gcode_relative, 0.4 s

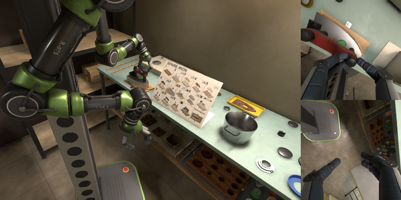R 161 -217 152, 31 1 -95, 95 4 31, 49, tips 0 -34 146, 12 32 147, -12 32 147. L 389 452 144, 0 0 -100, 78 -63 -1, 21, tips 0 22 145, 12 -16 146, -12 -17 147. Base. Camera 13 -731 775, 28 76 -59, 95 -31 4

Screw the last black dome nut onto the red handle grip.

T1 G91 G1 X-0.4 Y-0.3 Z0.0 A0.0 B0.0 C0.0 S49.5
T2 G91 G1 X-0.2 Y1.6 Z-0.1 A0.2 B-0.2 C45.9 S22.1
T2 M100 (thumb) 0.0 -1.9 0.1
T2 M100 (index) 0.0 -3.2 0.1
T2 M100 (middle) 0.0 -2.9 0.1
